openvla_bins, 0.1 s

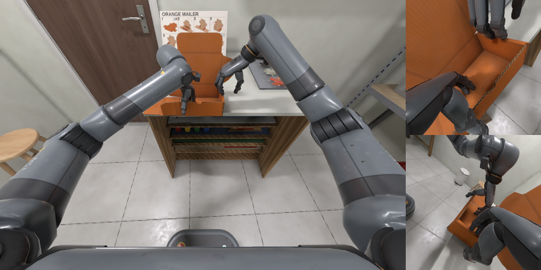R 111 -188 593, 7 61 79, -100 2 7, 40, tips 17 19 123, 26 74 124, 6 75 124, -15 76 121. L -68 -125 626, -5 83 55, -25 53 -81, 78, tips 17 2 124, 28 -93 124, 6 -93 124, -16 -86 121. Base. Head 0 50. Camera 1228, 0 -65 -76

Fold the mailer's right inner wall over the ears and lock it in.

128 131 131 128 128 128 106 128 128 128 128 128 128 128 128 128 128 128 128 128 128 128 128 128 128 203 128 128 128 128 128 128 128 128 128 128 128 128 128 128 128 128 128
